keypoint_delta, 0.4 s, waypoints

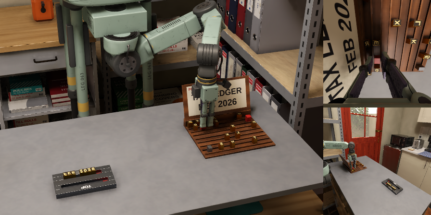R 150 953 1523, 0 100 0, 29 0 -96, 22. Base. Camera 998, 0 51 86, 100 0 0

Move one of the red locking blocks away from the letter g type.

R500506500 B500500500
